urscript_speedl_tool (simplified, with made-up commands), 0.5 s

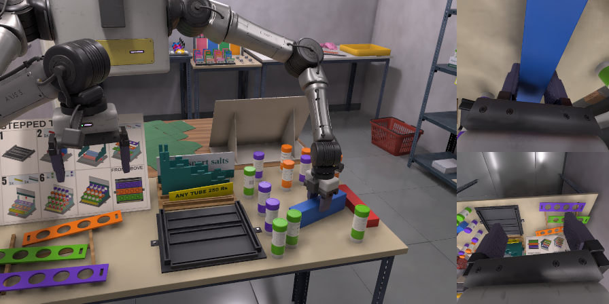R -226 299 572, 0 100 0, -94 0 -34, 94. L 295 642 1003, 0 100 0, 56 0 -83, 40. Base. Camera 695, 1 42 91, 100 -2 0

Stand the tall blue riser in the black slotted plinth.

right: speedl(in_tool([0.000, 0.000, 0.000, 0.00, 0.00, 0.00]), a=5)
right: rq_move(0)
left: speedl(in_tool([-0.022, -0.011, -0.197, 0.00, 0.00, 0.03]), a=5)
left: rq_move(173)
set_base([0.000, 0.000, 0.000])
